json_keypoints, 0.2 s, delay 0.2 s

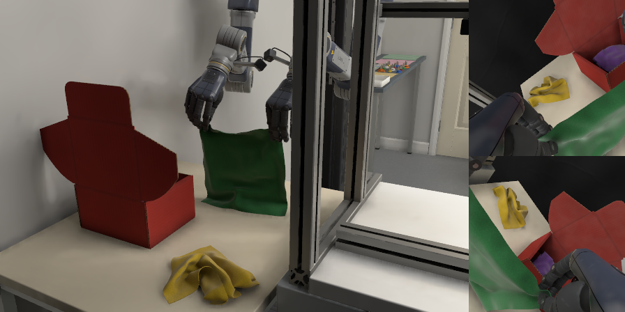R 482 -110 213, 7 -21 -97, 98 17 3, 0, tips 15 44 123, 21 56 125, 4 56 125, -12 51 122, -27 53 109. L 483 92 211, 3 -9 -100, -100 6 -3, 0, tips 14 -38 126, 21 -50 126, 4 -47 125, -12 -47 122, -28 -49 109. Base. Camera 1452 559 549, -81 -49 -34, -51 86 -3
{"right": {"points": [473.8, -84.3, 330.2, 472.4, -111.6, 212.9, 492.1, -108.2, 213.6], "thumb": [14.5, 43.6, 122.6], "index": [21.2, 56.5, 125.4], "middle": [3.9, 55.8, 124.8], "ring": [-12.4, 51.0, 121.5], "little": [-27.1, 52.8, 109.4]}, "left": {"points": [479.1, 102.7, 330.9, 472.7, 92.8, 211.1, 492.6, 91.5, 211.8], "thumb": [14.0, -37.6, 125.6], "index": [21.1, -50.3, 125.6], "middle": [4.2, -47.2, 125.4], "ring": [-12.2, -46.8, 121.8], "little": [-27.8, -48.8, 109.4]}, "base": [0.0, 0.0, 0.000]}

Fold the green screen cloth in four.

{"right": {"points": [438.5, -84.9, 300.3, 440.6, -111.2, 182.8, 460.3, -107.7, 184.1], "thumb": [16.6, 50.1, 120.3], "index": [20.6, 49.7, 123.0], "middle": [4.1, 54.5, 123.5], "ring": [-12.4, 50.9, 121.6], "little": [-27.0, 52.8, 109.4]}, "left": {"points": [442.7, 103.4, 300.2, 439.9, 92.7, 180.3, 460.2, 91.4, 181.7], "thumb": [15.9, -51.7, 120.7], "index": [20.9, -44.2, 123.2], "middle": [4.5, -43.9, 123.8], "little": [-27.7, -48.7, 109.4]}, "base": [-0.2, 0.0, 0.000]}
